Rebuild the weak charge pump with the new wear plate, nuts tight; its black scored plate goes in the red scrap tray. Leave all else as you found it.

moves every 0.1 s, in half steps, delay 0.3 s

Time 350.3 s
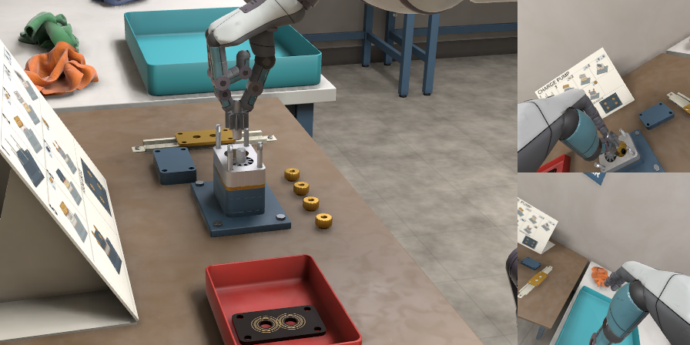C524 R517539702500600500401500488119t521486652i530630654m506630655e634481778 L496606554495600501596505529000t521458653i524430655m509444578e591538466

L500522500
L500522500
L500522500e498504501
L500522500
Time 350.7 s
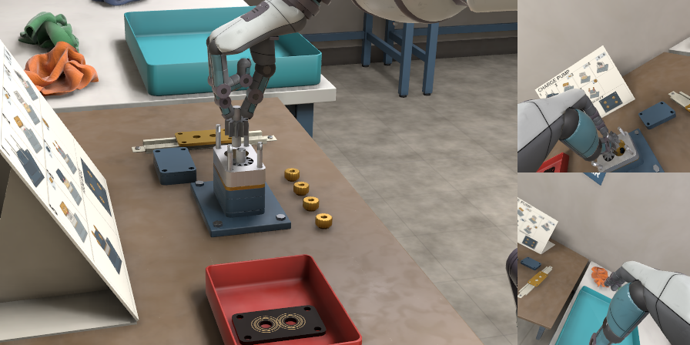C524 R517539702500600500401500488119t521486652i530630654m506630655e634481778 L496610554494600501595506529000t521458653i524430655m509444578e591540466

L500522500
L500522500
L500522500
L500520500
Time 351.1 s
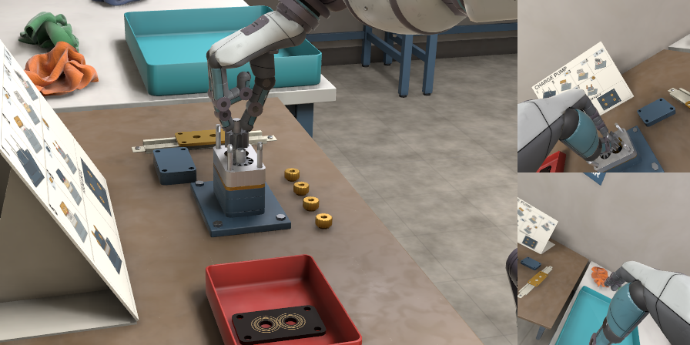C524 R517538702500600500401500488119t521486652i530630654m506630655e634481778 L496615554494600501595506529000t521458653i524430655m509444578e591542467

L500514500
L500508500
L501504502
hold
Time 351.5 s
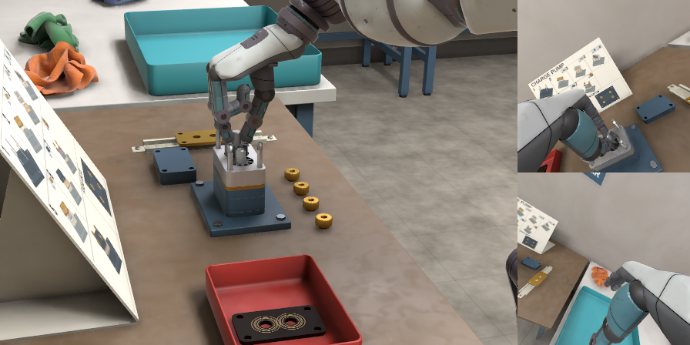C524 R517538702500600500401500488119t521486652i530630654m506630655e634481778 L496619554494600501595506529000t521458653i524430655m509444578e591544467

hold
hold
L500506500
L500512500
L500514500
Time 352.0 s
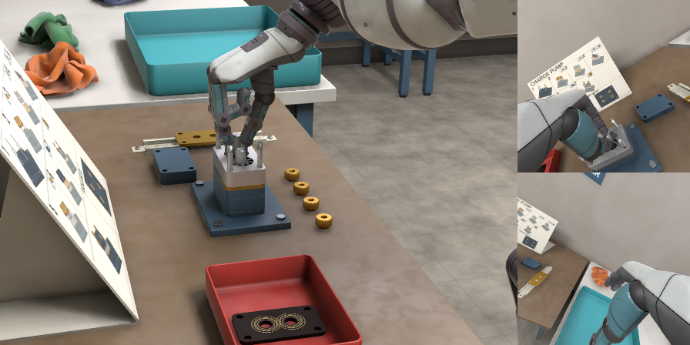C524 R517538702500600500401500488119t521486652i530630654m506630655e634481778 L496620554494600501595506529000t521458653i524430655m509444578e591545468

L500510500
hold
hold
hold
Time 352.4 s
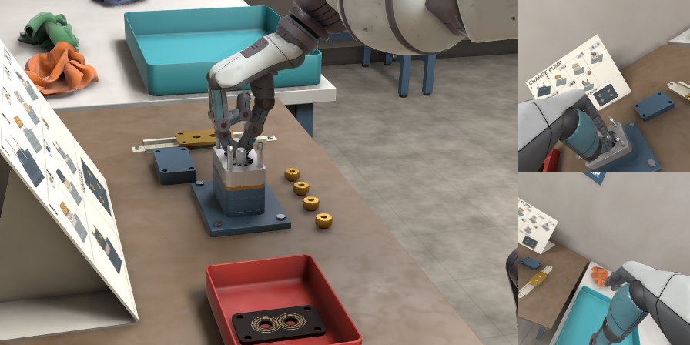C524 R517539702500600500401500488119t521486652i530630654m506630655e634481778 L496622554494600501595506529000t521458653i524430655m509444578e591546468

L500500500t502494498i501506498
Lt499500500i500501500
Lt500501500i500499500
hold
Lt501500500i500499500
Lt501501500
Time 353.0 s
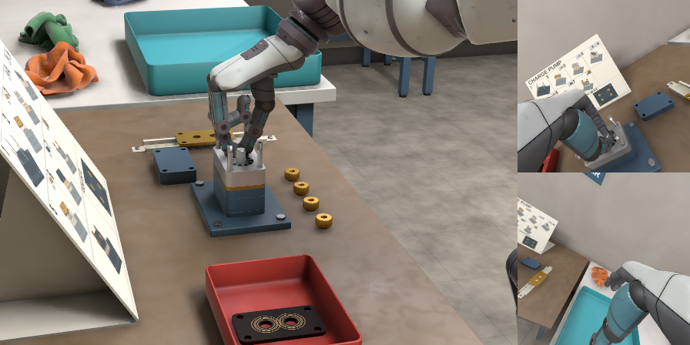C524 R517538702500600500401500488119t521486652i530630654m506630655e634481778 L496623554494600501595506529002t521459653i524429656m509444578e591546468

Lt500505500i499495500m500500501
Lt500508500i498490499m500500502
Lt500506500i499492499m500501505
Lt501501500i500496500m500502510
Lm500501505
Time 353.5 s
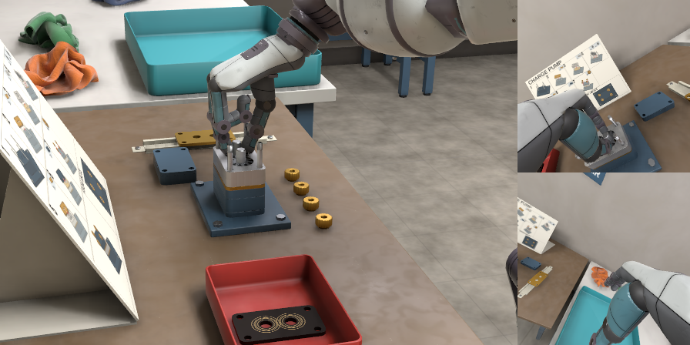C524 R517539702500600500401500488119t521486652i530630654m506630655e634481778 L496623554494600501595506529007t521462653i524425655m509444579e591546468

Lt500499500i500501500m500502505
Lm500501504
hold
Lm499500503
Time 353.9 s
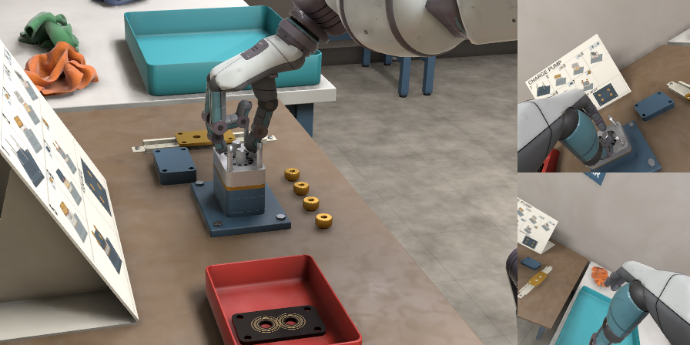C524 R517539702500600500401500488119t521486652i530630654m506630655e634481778 L496623554494600501595506529012t522465653i523419655m509446587e591546468

Lm499499502
Lm500499502
L500492500
L500482500e498484497
L500468500t500499500
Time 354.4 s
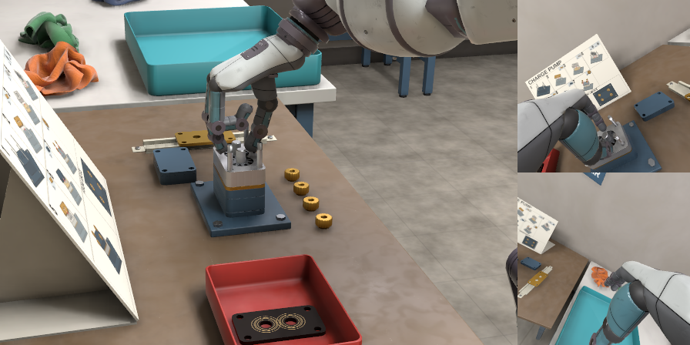C524 R517538702500600500401500488119t521486652i530630654m506630655e634481778 L496623554494600501595506529012t521465653i523420655m508446592e591546468

L500456500
L500454500
L500462500
L500478500
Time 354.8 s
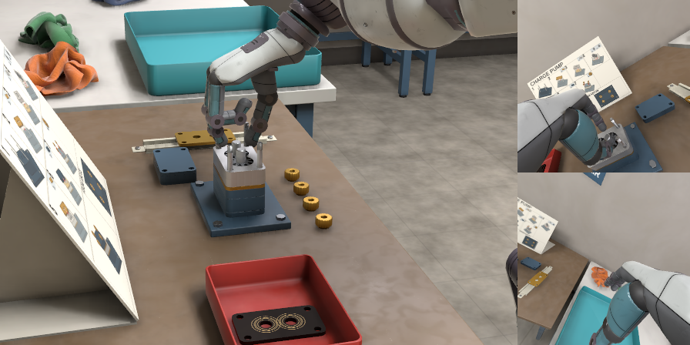C524 R517538702500600500401500488119t521486652i530630654m506630655e634481778 L496618554494600501595506529011t521465653i523420655m509446593e591543467

hold
hold
hold
Lt500501501i500497501m500500501
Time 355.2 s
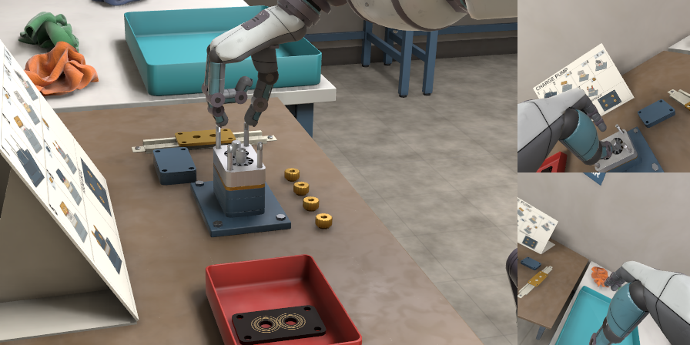C524 R517539702500600500401500488119t521486652i530630654m506630655e634481778 L496612554494600501595506529011t521464653i523420655m509446593e591541467

Lt499512503i500485503m499499514
Lt499529502i504469502m498484540
Lt500540499i507465499m498449555
Lt501536496i507469496m501435543
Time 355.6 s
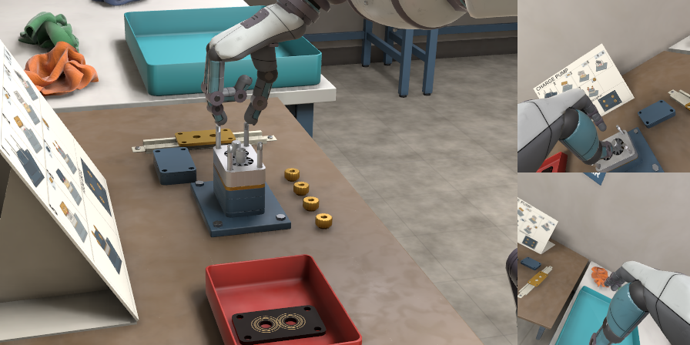C524 R517538702500600500401500488119t521486652i530630654m506630655e634481778 L496612554494600501595506529017t521468655i523414657m509446597e591541467

Li507481496m502444518
Lm502469503
hold
hold
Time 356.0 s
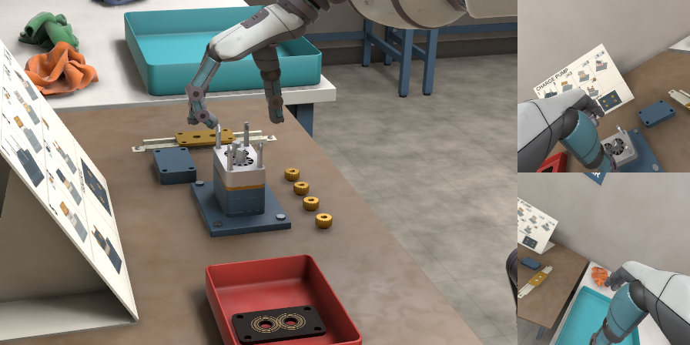C524 R517538702500600500401500488119t521486652i530630654m506630655e634481778 L496612554494600501595506529112t521511653i531373654m508382655e591541467

L500492503500514500500t500496501i500502501m500500499
L499488508500530500500t500492501i500508501m500504499e512478486
L493488521500538500500t500490501i500511501m500508500
L490492536500538497500t500490500i500512500m500510500
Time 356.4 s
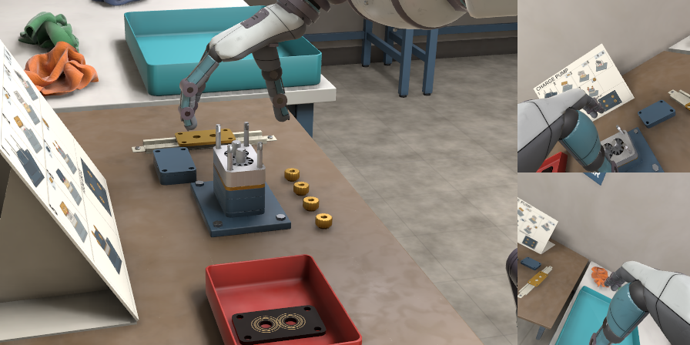C524 R517538702500600500401500488119t521486652i530630654m506630655e634481778 L496612554494600501596506529119t521513652i534371653m509370655e591541467

L488498553500538497500t500490500i500510500m500510500
L483498563502538499500t500489500i500510500m500510500
L483504569500538500500t500495500i500505500m500510500e468494525
L482506568500538500500t500496500i500504500m500505500e464492528
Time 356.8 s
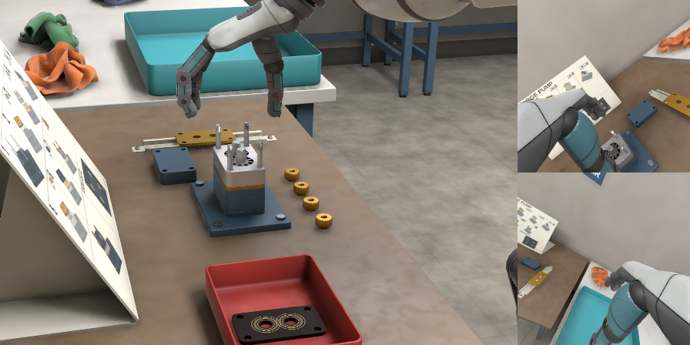C524 R517538701500600500401500488119t521486652i530630654m506630655e634481778 L494609561495600502600505499095t522499653i534386655m509381654e590537466

L483512566500538500500m500505500e465494530
L483518566502538499500t500496500i500502500m500501500
L483522566502538499500t500488500i500506500m500505500
L483528563500538500500t499500500i500501500m500501500
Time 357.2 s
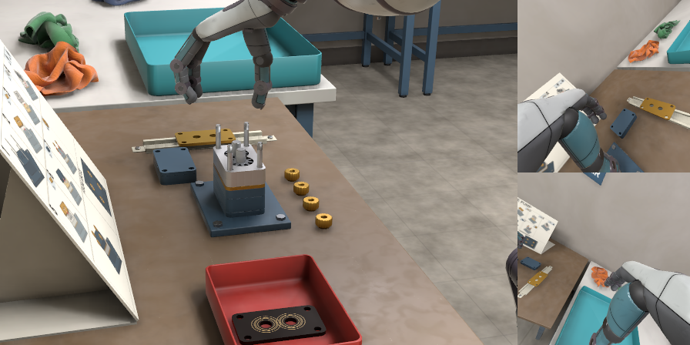C524 R517539702500600500401500488119t521486652i530630654m506630655e633481778 L491611575496600502596504472080t522492653i533393655m509390654e583536472

L485532562500538500500t500503500i500498500m500501500
L484532561500538500500e460498543
L484534561500538500500e458496547
L484534561500538500500t500501500
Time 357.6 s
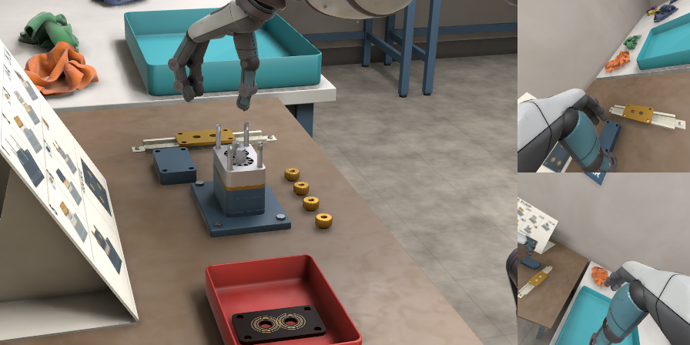C524 R517539702500600500401500488119t521486652i530630654m506630655e634481778 L488615586497600502587503450072t521487653i533395655m509393654e577536478

L485534562502538499500
L484532561502536499500
L485534559500536500500
L487532555498538501500
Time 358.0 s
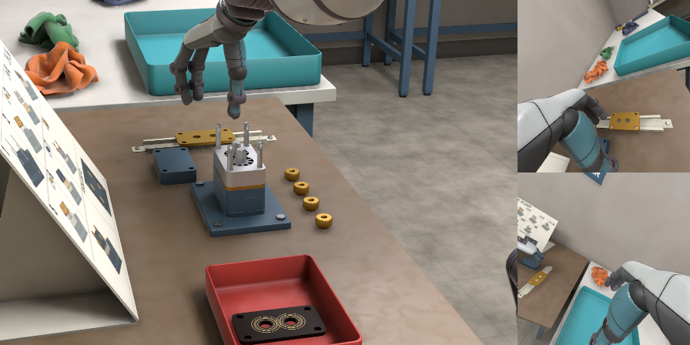C524 R517538702500600500401500488119t521486652i530630654m506630655e634481778 L485622599498600502570503428077t522491653i533393655m509393654e568536488

L490528549498538501500
L489522539500538500500
L492516529500536500500
L495508519500532500500e490522536
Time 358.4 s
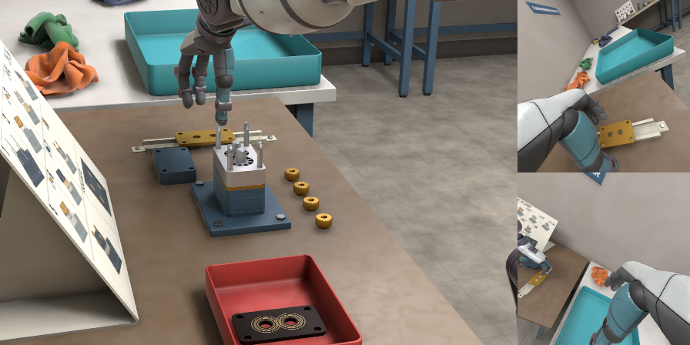C524 R517539702500600500401500488119t521486652i530630654m506630655e634481778 L482629611499600502548502412077t521491653i533393655m509393654e561541500

L497504510500520500500
L500502503500510500500
hold
L499500498
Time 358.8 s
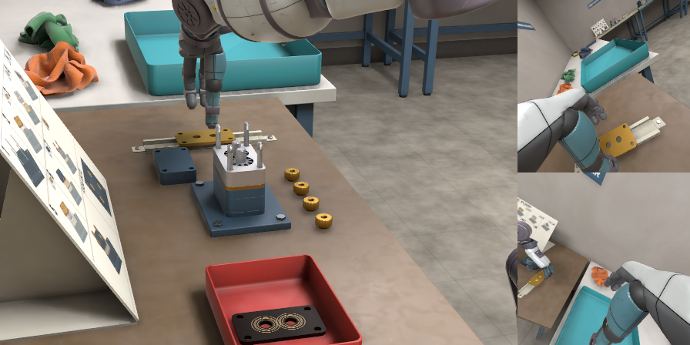C524 R517538702500600500401500488119t521486652i530630654m506630655e634481778 L480632617500600502526502403077t521491653i533393655m509393654e558548510

hold
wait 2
L498512501
L498524501
L500538503
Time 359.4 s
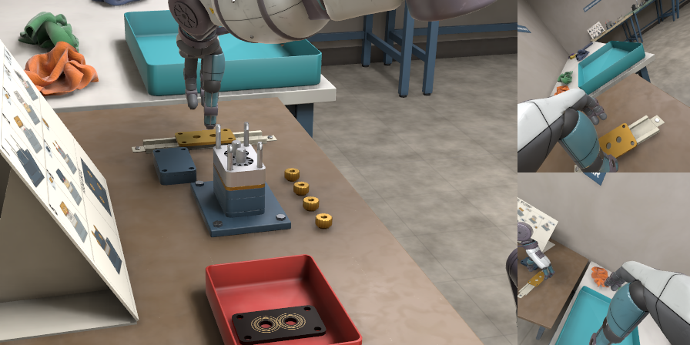C524 R517538702500600500401500488119t521486652i530630654m506630655e634481778 L480632617500600502523502403077t521491653i533393655m509393654e558548511

L498542501
L498542501
L498534501t500499500i500502500m500502500e500514510
L498522501t500495500i500505500m500505500
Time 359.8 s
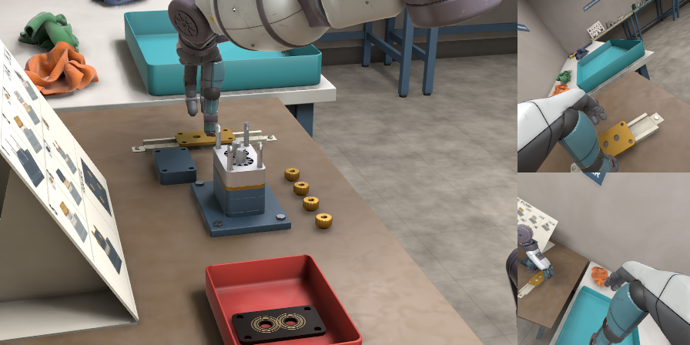C524 R517539702500600500401500488119t521486652i530630654m506630655e634481778 L480636617500600502523502403077t521491653i533393655m509393654e558551512

L500514500
L502506499t500496500i500505500m500505500
L500502500t500496500i500505500m500505500
Li500505500m500505500
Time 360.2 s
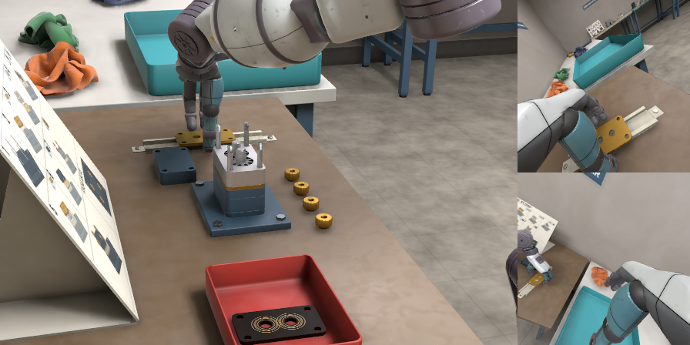C524 R517538702500600500401500488119t521486652i530630654m506630655e634481778 L480644617500600502523502403071t522488653i533396655m509396654e559555515

Lt500496500i500505500m500505500
Lt500496500i500505500m500505500
Lt500496500i500505500m500505500
Lt500496500i500501500m501499500
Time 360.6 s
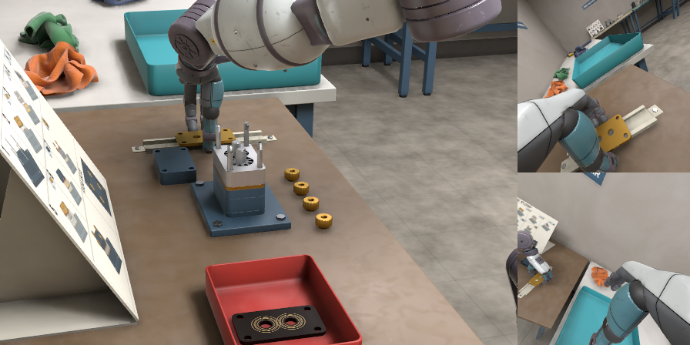C524 R517538702500600500401500488119t521486652i530630654m506630655e634481778 L480644617500600502523502403063t522485653i533401655m509401654e559555515

Lt500491499i500503499m500503499
Lt501481498i499508499m500508498
Lt502474495i499513498m499513497
L500500500
L500496500t502473495i499514498m500514497
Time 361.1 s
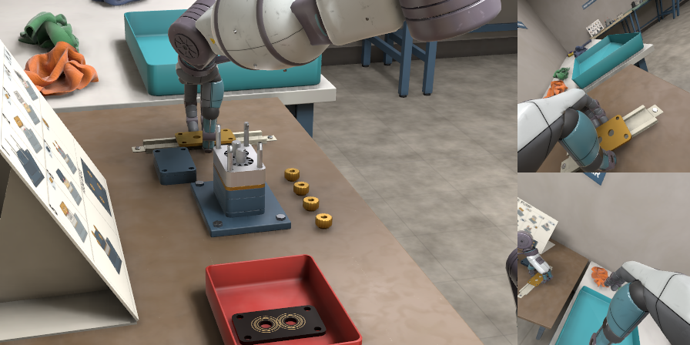C524 R517538702500600500401500488119t521486652i530630654m506630655e634482778 L480644617500600502523502403054t522481653i533406654m509406654e559555515

L500488500
L500476500
L500466500500496500500
L501456494500484500500
L503448488500470500500e501444459
L508446471500462500500e506430445
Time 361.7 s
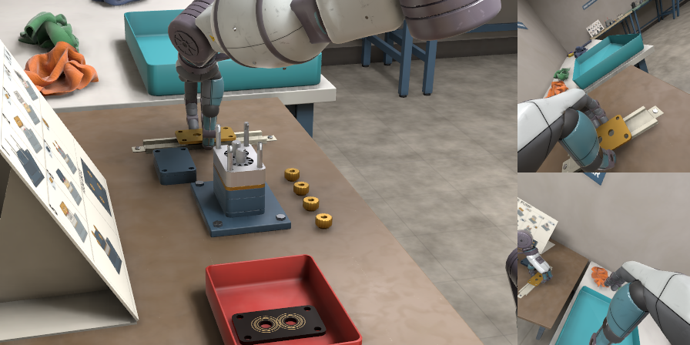C524 R517539702500600500401500488119t521486652i530630654m506630655e634482778 L480642617500600502523502403054t522481653i534406655m509406655e559554514

L513448455500460500500e514432436
L517454441500460500500e523440432
L517458437503460500500e530450434
L517460434502462499500
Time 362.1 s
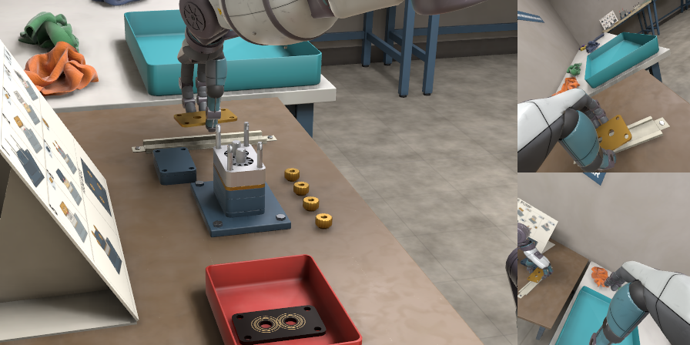C524 R517539702500600500401500488119t521486652i530630654m506630655e634482778 L481632613499600501544502410054t522481653i534406655m509406655e560541503

L518460435500462500500
L518460435500460500500
L518460435500460500500
L518462432499460498500
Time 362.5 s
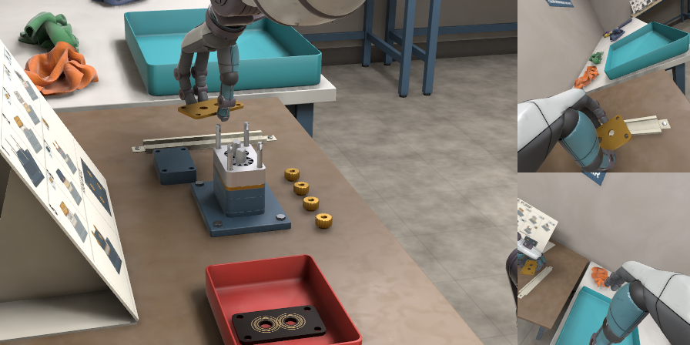C524 R517538702500600500401500488119t521486652i530630654m506630655e634482778 L484623600499600502567502426054t522481653i534406655m509406655e567532490

L518468432499460498500e539492452
L519474430500460500500e538494455
L519482427500460500500e541498458
L519488427499460498500e542502463
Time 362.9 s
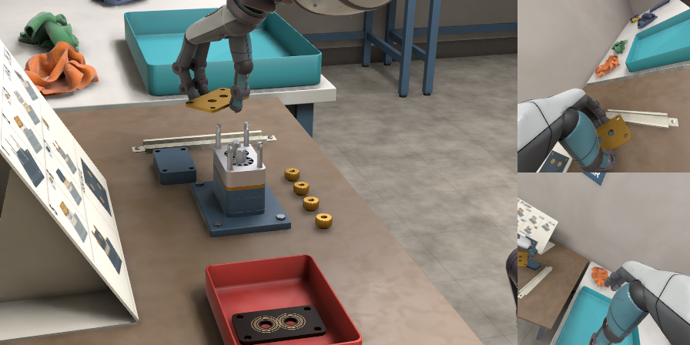C524 R517538702500600499401500488119t521486652i530630654m506630655e634482778 L488615586498600501585502448054t522481653i534406655m509406655e575531478

L519494427499462498500e540504467
L522502427499462498500e537506469
L519502427499460498500e534506471
L517498437499460498500e527506479
